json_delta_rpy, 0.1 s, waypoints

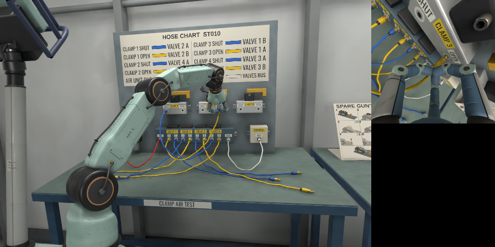R 624 -361 257, 61 -7 -79, 29 -91 30, 1, tips 0 -8 134, 8 3 129, -4 8 135. Base. Camera -706 -402 463, 97 16 -19, 15 -99 -4

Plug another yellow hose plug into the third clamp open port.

{"arm": {"position": {"x": 7.6, "y": 0.8, "z": 1.3}, "rotation": {"roll": -0.2, "pitch": -3.9, "yaw": 0.0}, "grip": 0.00, "thumb": {"thumb_x": 0.0, "thumb_y": 8.0, "thumb_z": -5.0}, "index": {"index_x": -2.0, "index_y": 1.0, "index_z": -1.0}, "middle": {"middle_x": 11.1, "middle_y": -11.0, "middle_z": -9.1}}, "base": {"forward": 0.3, "left": 0.0, "turn_left": 0.0}}
